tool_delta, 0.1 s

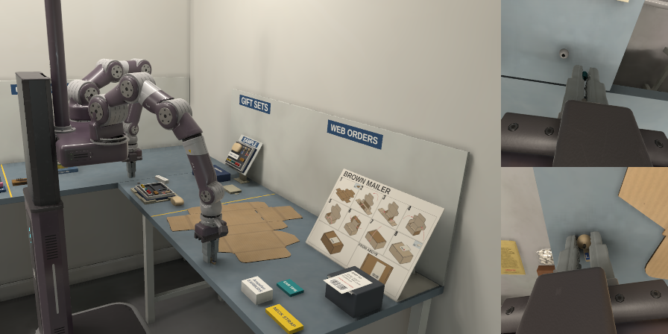R -102 726 1338, -1 100 -1, 75 1 66, 17. L -535 694 2053, 0 100 0, -85 0 -52, 7. Base. Camera 742, 1 29 96, 100 -4 0

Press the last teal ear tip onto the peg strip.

R500500500500500500494 L545498479500500499498 B500500500
